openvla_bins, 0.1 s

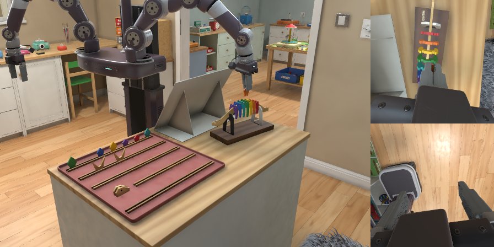R -867 -241 1740, 0 92 39, -81 -23 55, 94. L 277 -161 1477, 16 86 48, 52 34 -79, 5. Base. Camera 650, 0 -92 -39

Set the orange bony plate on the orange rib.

128 128 128 128 128 128 255 138 129 135 128 123 125 0 128 128 128
